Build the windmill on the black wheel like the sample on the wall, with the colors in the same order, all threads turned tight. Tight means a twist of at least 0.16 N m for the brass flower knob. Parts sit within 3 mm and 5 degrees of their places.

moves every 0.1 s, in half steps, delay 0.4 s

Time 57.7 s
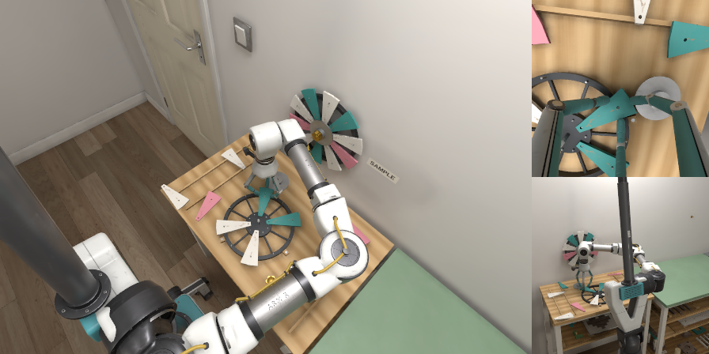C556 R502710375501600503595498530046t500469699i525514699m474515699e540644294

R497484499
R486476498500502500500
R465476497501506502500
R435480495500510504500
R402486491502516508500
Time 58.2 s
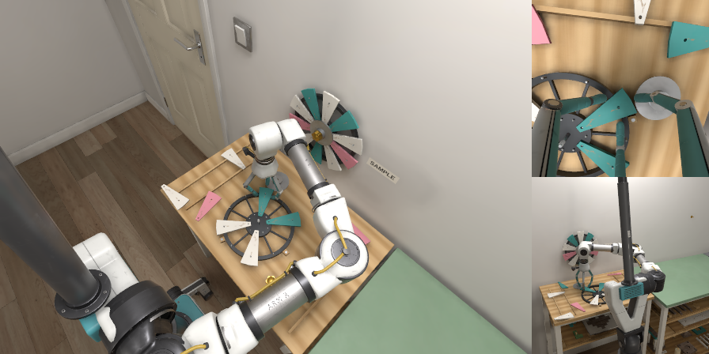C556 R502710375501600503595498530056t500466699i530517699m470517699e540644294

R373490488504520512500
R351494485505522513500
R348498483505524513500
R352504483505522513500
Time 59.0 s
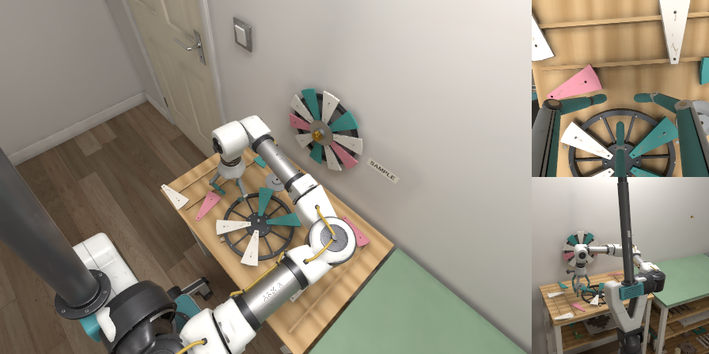C556 R470706372493600506599506513056t500466699i530517699m470517699e535643301

hold
hold
hold
hold
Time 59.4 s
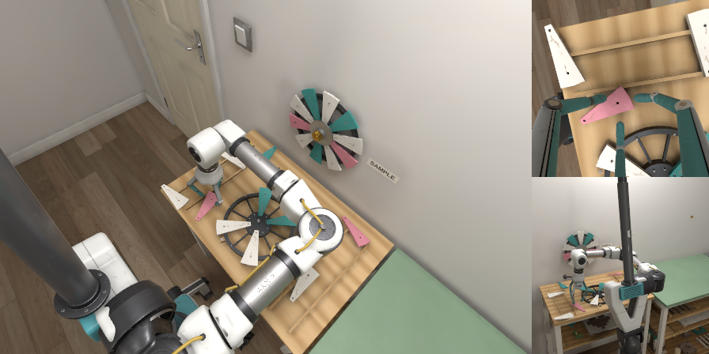C556 R454708370489599508599511504056t500466699i530517699m470517699e530645308

hold
R497500499
hold
R498500501
R498500501
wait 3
R497502499499508503500t500499500i501501500m499501500
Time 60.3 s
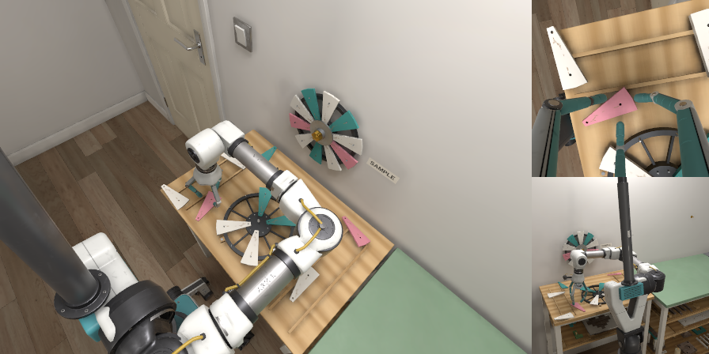C556 R453708370488599508599511504056t500466699i530517699m470517699e530646308

R497506499499518503500
R497512499499520503500
R496514500498516501500
R496518500498510501500
R496518500
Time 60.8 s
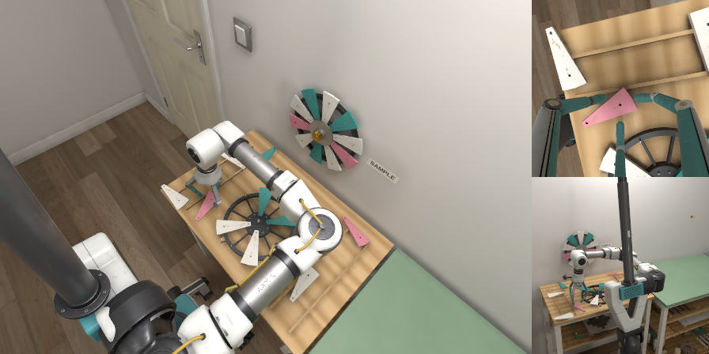C556 R453708370488599508599512501056t500466699i530517699m470517699e530646308

R497518499
R497514499
hold
hold
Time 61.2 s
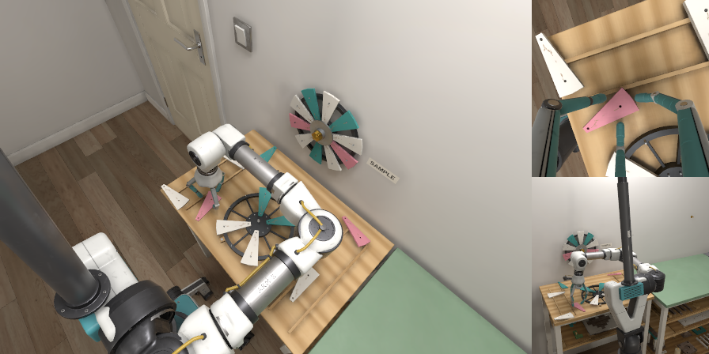C556 R453711370488599508599513492058t500465699i530518699m469518699e530648308

hold
Rt500505500i496497500m504498500
Rt500511500i491495500m509495500
Ri491495500m510494500
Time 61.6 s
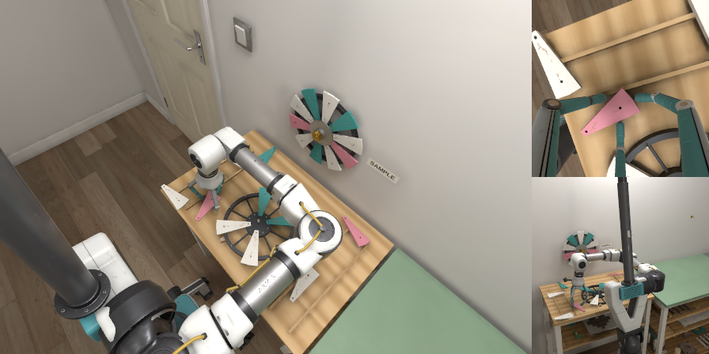C556 R453713370488599508599513492057t500465699i530518699m469518699e530649308

Rt500507498i490494497m510494498
Rt500521493i472484489m527484490
Rt500535486i456474478m543474479
Rt500531488i461477481m540475481
R498500501t500531488i461477481m540475480
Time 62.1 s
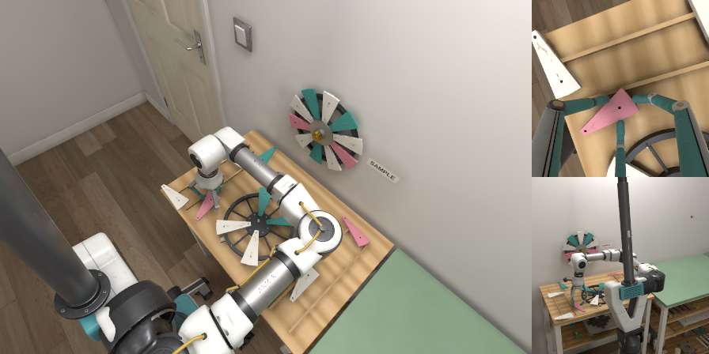C556 R453713370488599508599513492047t500472700i526515700m474516699e530649308

R498496501t500532487i460477480m541474479
R498494501t500533487i459476480m542473479
R497490499
R497482499
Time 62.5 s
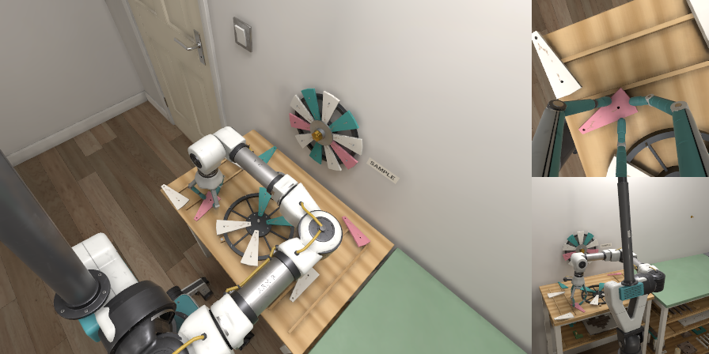C556 R453713370488599509599513492037t500476698i520512697m478515698e530649308

R497478499500492500500
R500476500499476498500
R505478497498454496500
R514476493497432495500
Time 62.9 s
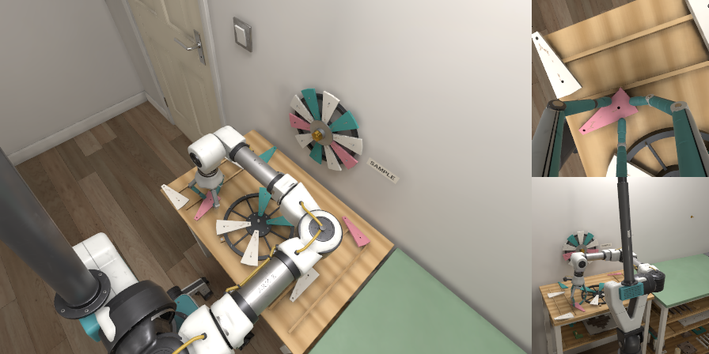C556 R453712370488599508599513492037t500476697i520513698m478516698e530649308

R524478486498414492500
R533480481499402489500e507486492
R537486479499396489500e510488488
R538490477501392488500
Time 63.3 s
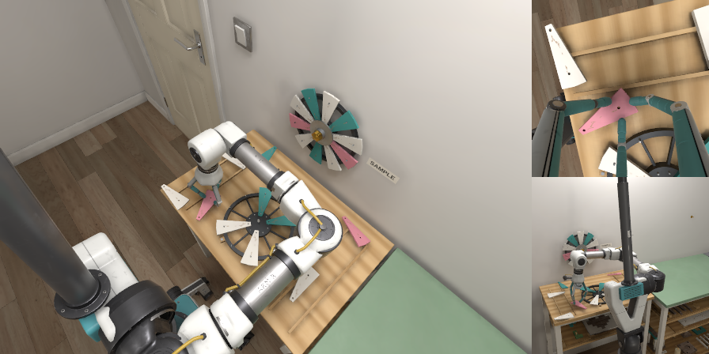C556 R454709369488599506599512509037t500476697i520513698m478516698e530647308

R538494474502390490500
R540498473504390491500
R538502477504398491500
R530506480504414494500
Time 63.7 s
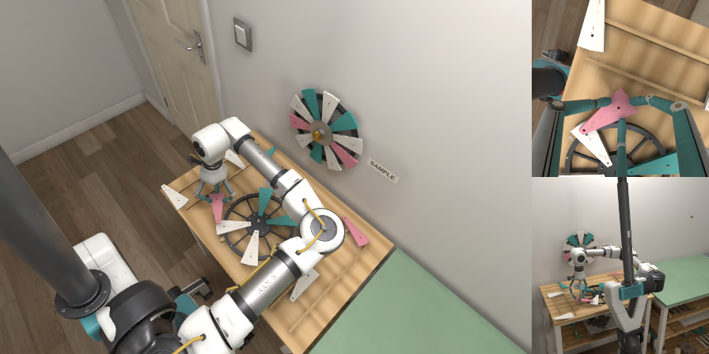C556 R460706366492600499578507562037t500476697i520513698m478516698e531645307

R520506486502434495500
R511508490503456496500
R503506496501476497500
R499502498502490499500
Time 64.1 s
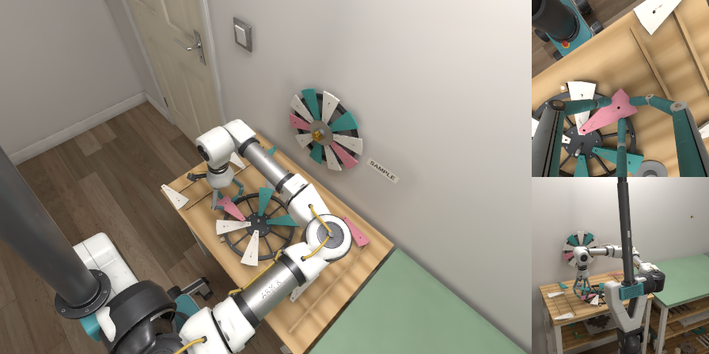C556 R468706362498600499526501597037t500476697i520513698m478516698e534645304

hold
hold
hold
R496500500502508499500
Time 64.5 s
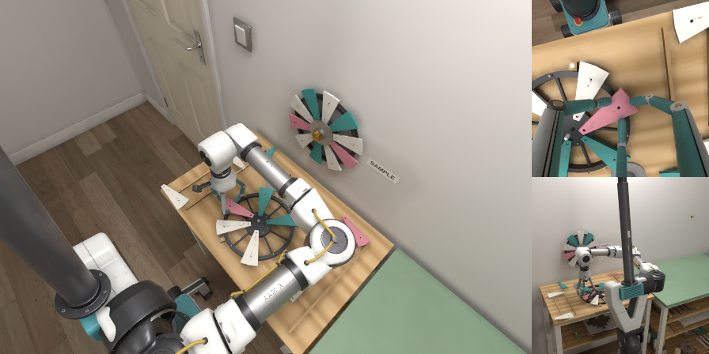C556 R470707360500600500501500600037t500476697i520513698m478516698e536646301

R494502501505514497500
R494502501505516497500
R496502500505512497500
R496506502
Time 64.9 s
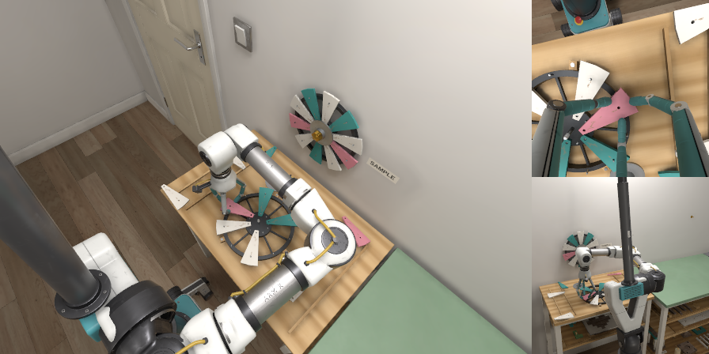C556 R470707360500600500500500600037t500476697i520513698m478516698e536646301

R498510501
R496514500
R497512499
R497510499
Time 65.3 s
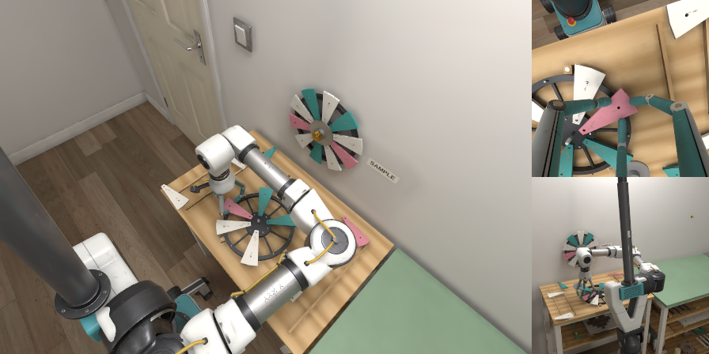C556 R470708360502600503508496600037t500476697i520513698m478516698e536645301

hold
hold
hold
Rt500529489i463478482m538475481
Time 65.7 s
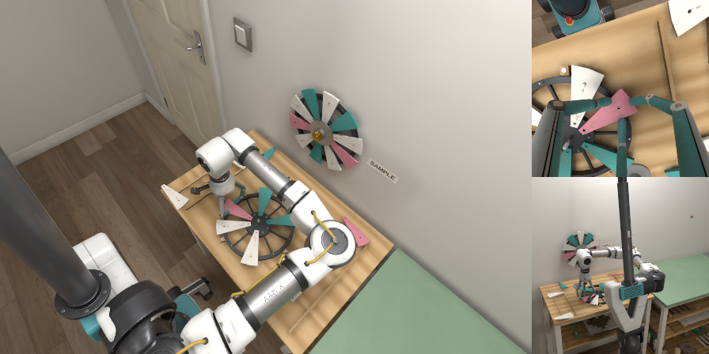C556 R470710360502600504509496600037t500476697i520513698m478516698e536647301

Rt500513496i481488493m520485492
R498496501t500495501i502500500m499497500
Rt500489502i510505502m491502501
Rt500488503i512507502m489503502
Rt500492502i509506502
Rt500499500i502502500m498501500
hold
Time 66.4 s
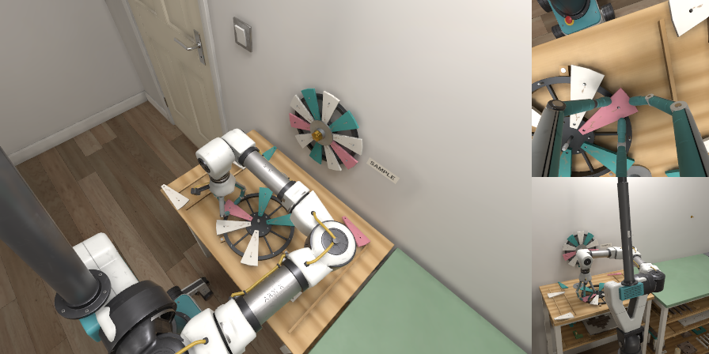C556 R470711360501600504509496600037t500475697i521512698m479515698e536647301

R496494500i499499500m501500500
R496484500
R489476501502508499500
R474476502503520501500
R450480503504538500500
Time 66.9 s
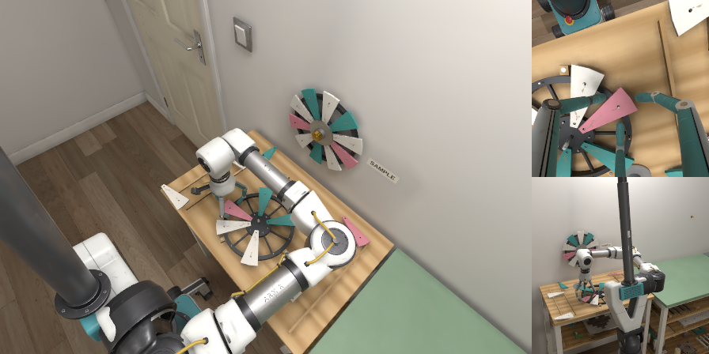C556 R470710360502600504509496600058t500465699i531518699m469518699e536647301

R424486505508554498500
R401490507510570497500
R385496507511580495500e427470577
R381500508511584495500
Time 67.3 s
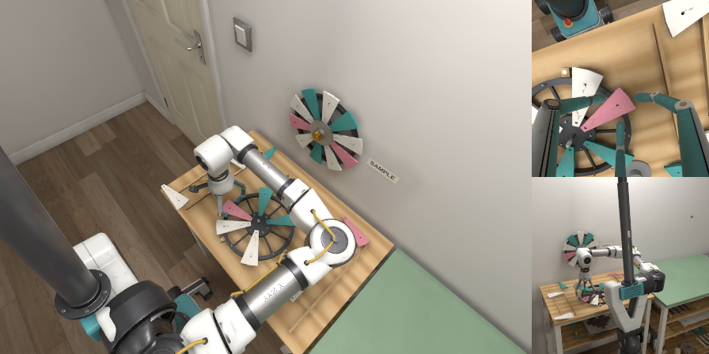C556 R469707360502600504513495599058t500465699i530518700m469518700e535645302

R384504509510582493500
R401508507508572494500
R422512506506558495500
R450512503505540497500
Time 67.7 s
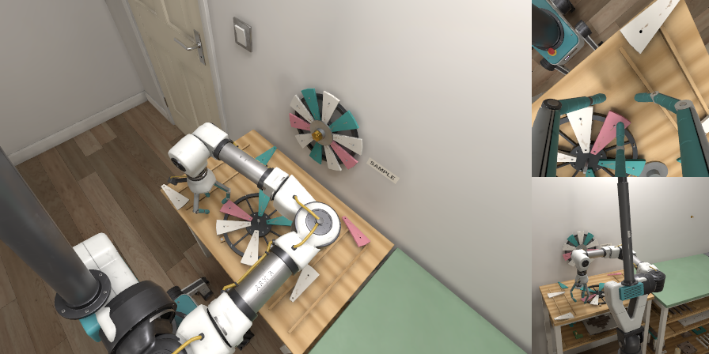C556 R454706362505600508549490587058t500465699i530517700m469518700e526641312

R476508501
R491502500
hold
R497498499500500500500
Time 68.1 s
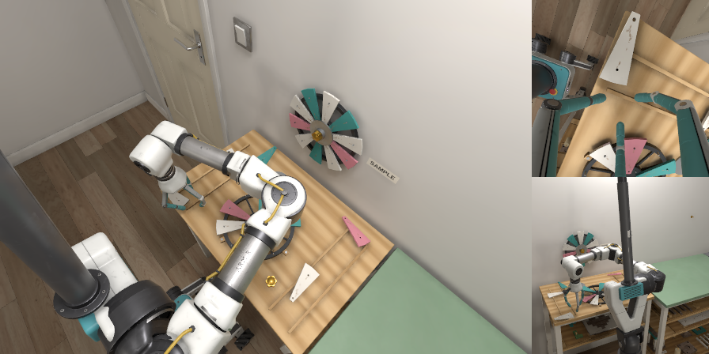C556 R437707363514599509581484557058t500465699i530517700m469518700e509637325

hold
R499504498
R499514498
R499522498500498500500
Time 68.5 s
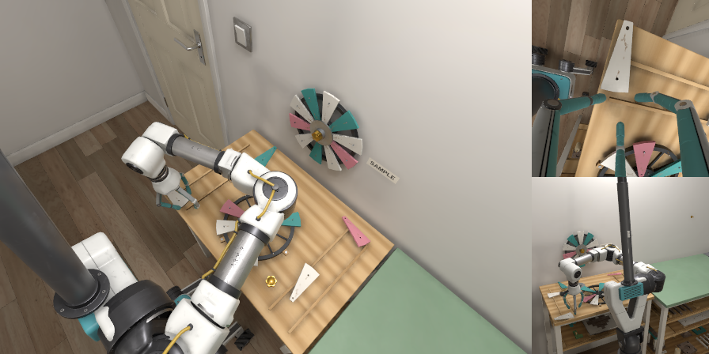C556 R434708363515598509585483549058t500465699i530517700m469518700e506637327

R497524499
R495518503
R489510510
R488502513
hold
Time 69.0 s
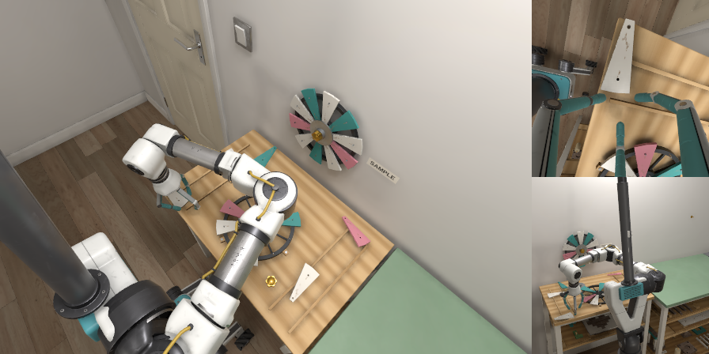C556 R434710363515598509585483549058t500465699i530517700m469518700e507638327

R496492502
R499480498
R494470501500506504500
R482462509501516515500
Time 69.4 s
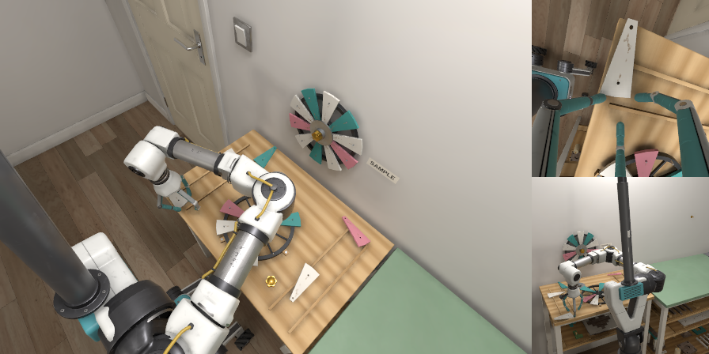C556 R433713364515599509585483550058t500465699i530517700m469518700e505640328

R466470517502526526500
R453484526504532534500
R455498522505528531500
R470504515504518521500
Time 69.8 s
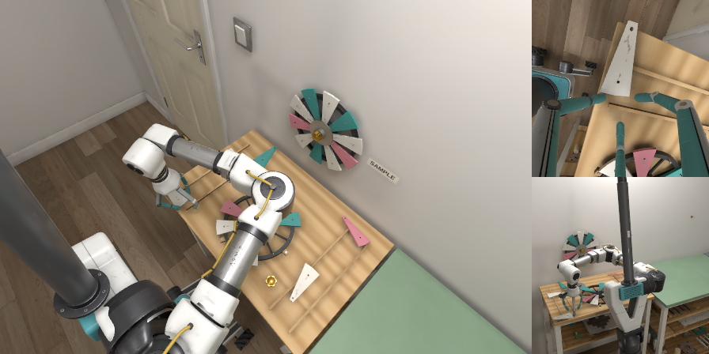C556 R432710365514599509585483549058t500465699i530517700m469518700e505638328

R485506505503508510500
hold
hold
hold
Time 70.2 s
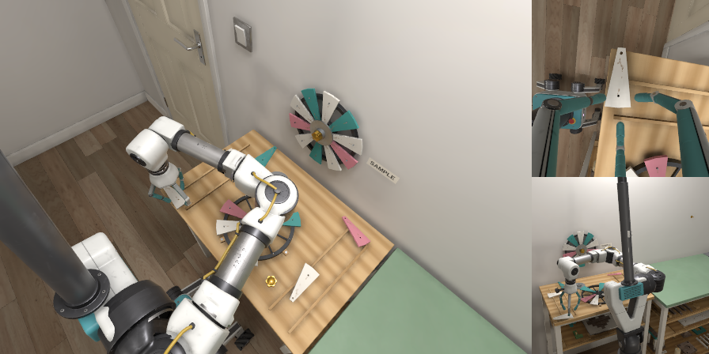C556 R425707368499600509594498534058t500465699i530517700m469518700e507642327

R502502499500492500500t500502500i498499500m502499500
R502506499501482502500t500507499i491495498m509495498
R504512500501480502500t500502500i498499500m502499500
R503516501501482502500
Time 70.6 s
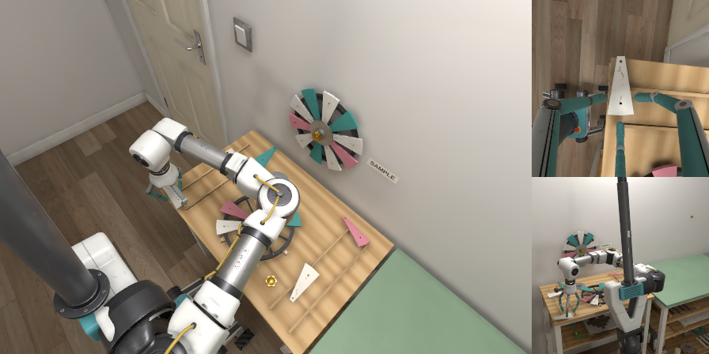C556 R423708369495599510595502531058t500465699i530517700m469518700e508644327

R502520499
R499522498
R497518499
R497514499
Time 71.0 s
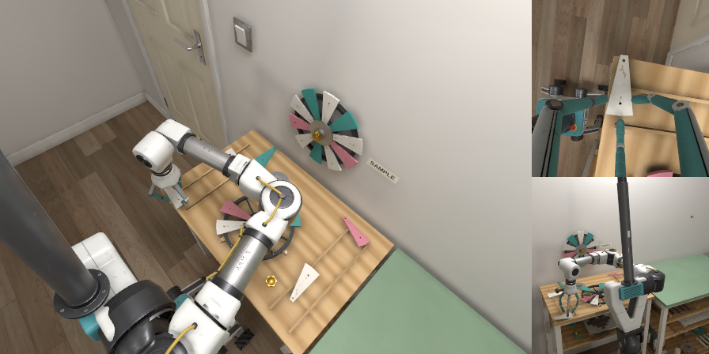C556 R424709369493599510592503539048t500469699i526515699m474515699e509646326

hold
hold
Rm499500500
hold
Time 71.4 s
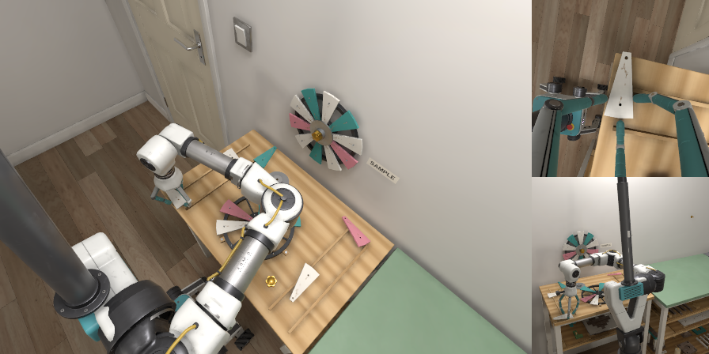C556 R424713369492599510591503542052t500467699i528516700m472516700e510648326

hold
Rt500504500i496497500m503498500
hold
Rt500504500i495497500m503498500
Rt500501500i498499499m500499500
Rt500515496i480488494m518489495
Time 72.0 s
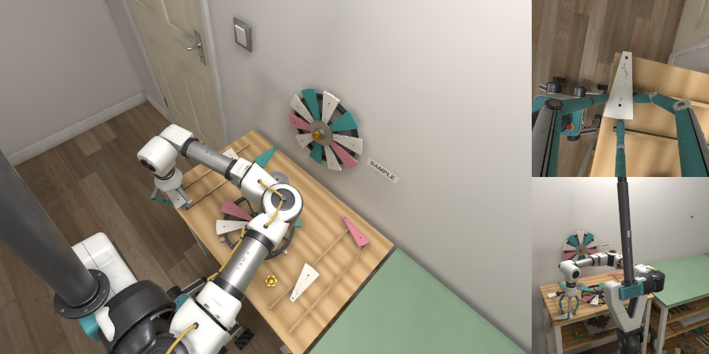C556 R424714369492599510591503542051t500468699i528516700m473516699e510649326

Rt500530490i463478484m536479485
Rt500540484i452471475m548473476
Rt500534487i458472478m542476479
R496502502t500535487i456471477m543475478
R496500502
R496496502
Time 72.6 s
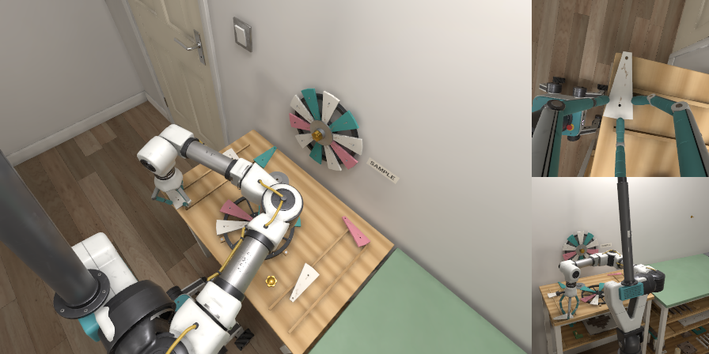C556 R424713369492599510591503542037t500474698i520515698m479512698e510648326

R498494501
R498490501
R497484499
R502472499
R507460496
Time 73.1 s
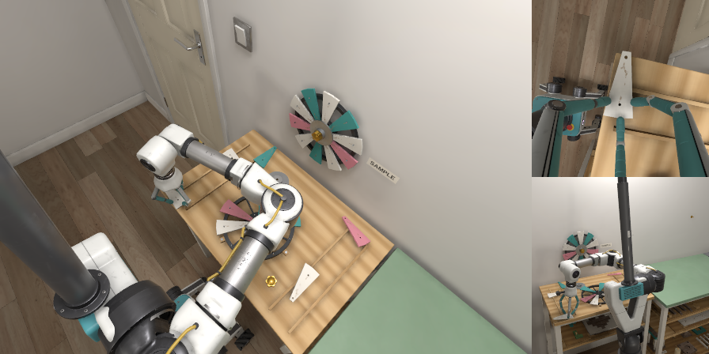C556 R424713369492599510591503542036t500475697i520516698m480512698e510648326

R528448488499498498500
R555442477496498497500
R586440466496498497500
R609448454496498497500
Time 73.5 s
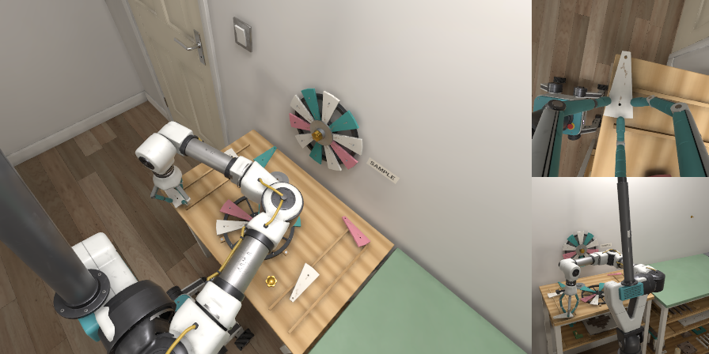C556 R424710369492599510591503542036t500475697i520516698m480512698e510647326

R624458449496496497500
R631468445496496496500
R631476445496496496500
R631482445496496496500
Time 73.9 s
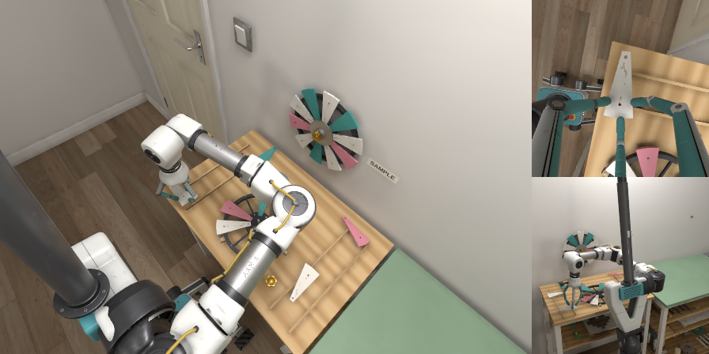C556 R435700365493599509590503543036t500475697i520516698m480512698e516642321

R632488447494496496500
R632492447494496496500
R632498447
R631502445496496496500e552490373
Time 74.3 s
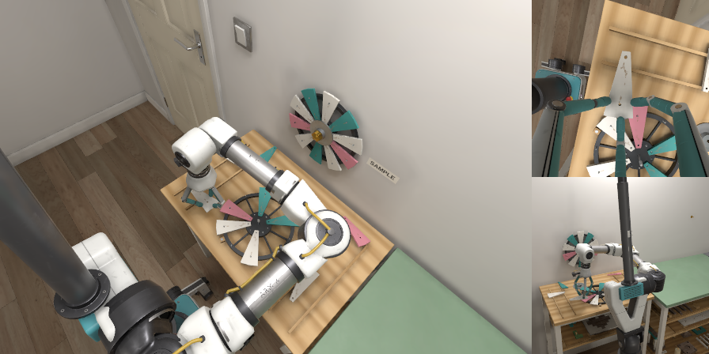C556 R458695355495600507589502545036t500475697i520516698m480512698e532641305

R633508444496496496500e543484371
R632512447495496494500e535492375
R630520448e525512385
R629530449496498496500
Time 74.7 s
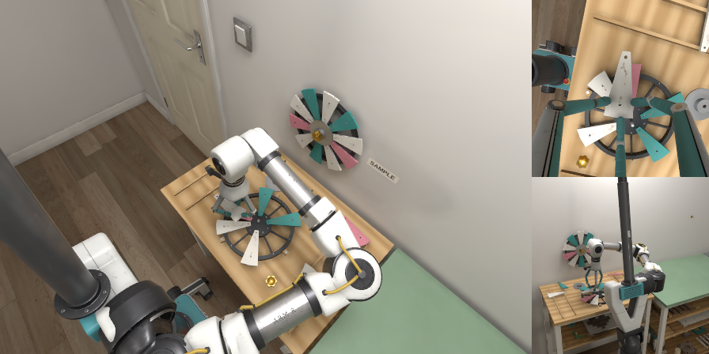C556 R482694346495600504588502547036t500475697i520516698m480512698e545644285

R613538454496498496500
R590544461
R559544475498498496500
R531536486498498496500
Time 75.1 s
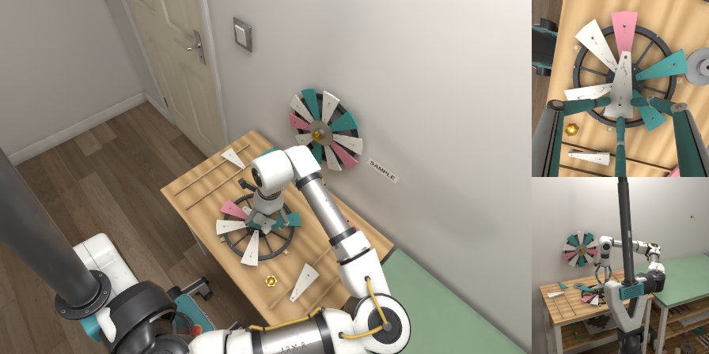C556 R506697337498600502587501549036t500475697i520516698m480512698e551642263

R511522495
R500510500
hold
hold
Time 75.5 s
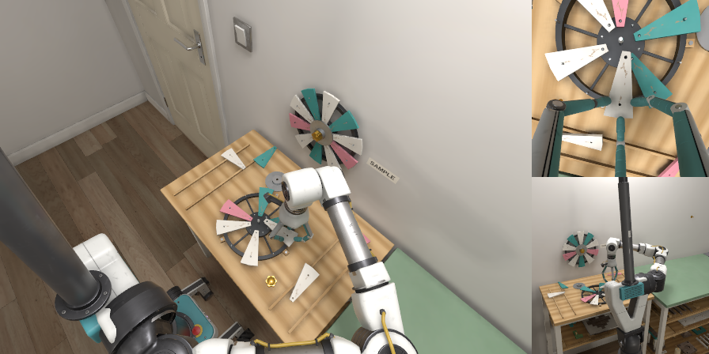C556 R522705330499600500587501550036t500475697i520516698m480512698e553647249

hold
hold
R498498501500490496500
R496500502500482491500
R496500502500480491500
